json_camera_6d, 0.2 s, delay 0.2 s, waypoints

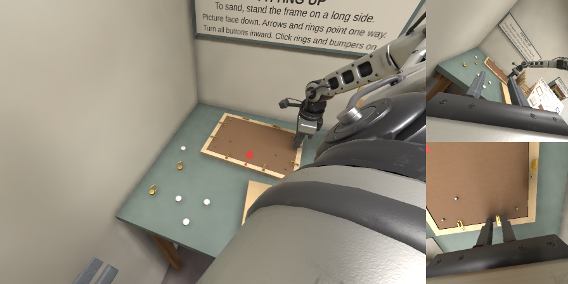R 302 0 693, 0 69 72, 34 -68 65, 19. L -191 218 327, 37 -67 65, 78 -16 -61, 49. Base. Head -47 46. Camera 538, 0 -70 -72
{"right": {"position": [0.302, 0.000, 0.693], "rotation": [-0.941, -0.243, 0.234, 0.338, -0.679, 0.652], "gripper": 0.019}, "left": {"position": [-0.191, 0.218, 0.327], "rotation": [-0.509, -0.729, -0.458, 0.775, -0.158, -0.611], "gripper": 0.049}, "base": [0.000, 0.000, 0.000], "head": [-0.825, 0.801]}

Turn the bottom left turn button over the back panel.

{"right": {"position": [0.272, -0.057, 0.728], "rotation": [-0.931, -0.264, 0.253, 0.366, -0.671, 0.645], "gripper": 0.019}, "left": {"position": [-0.191, 0.218, 0.327], "rotation": [-0.510, -0.729, -0.458, 0.775, -0.158, -0.612], "gripper": 0.049}, "base": [0.000, 0.000, 0.001], "head": [-0.819, 0.801]}
